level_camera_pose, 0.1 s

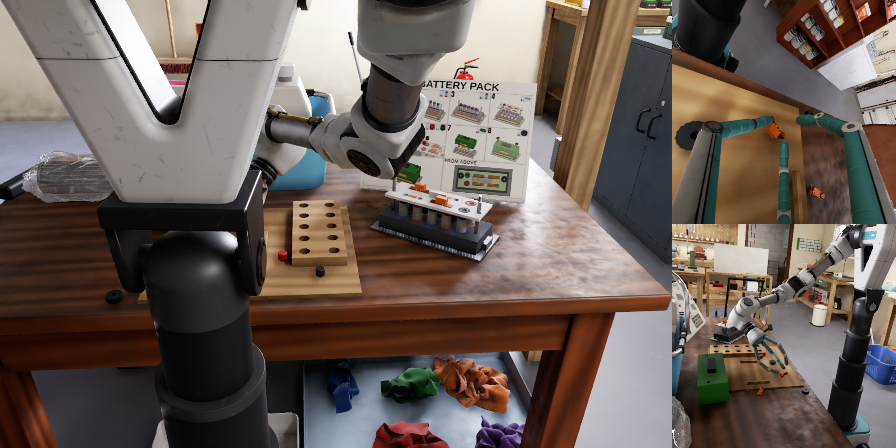R -271 549 870, -56 57 -60, -83 -39 40, 43, tips 0 -27 200, 24 14 199, -24 14 200. Base. Camera 596, 0 47 88, 100 0 0
R432637468444557440417461540043t500500500i500500500m500500500 B500500500

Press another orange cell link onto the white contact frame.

R432640466444557440417461540028t500509498i490494498m510494497
